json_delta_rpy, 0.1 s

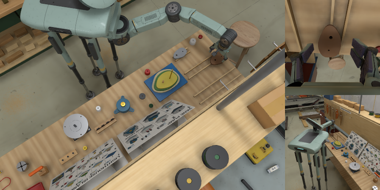R 876 5 90, 7 10 -99, -76 65 1, 92. Base. Camera 497 -793 1412, -4 31 -95, 99 17 1

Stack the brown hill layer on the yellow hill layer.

{"arm": {"position": {"x": 1.3, "y": -0.2, "z": -3.5}, "rotation": {"roll": 0.1, "pitch": -0.1, "yaw": -0.3}}}
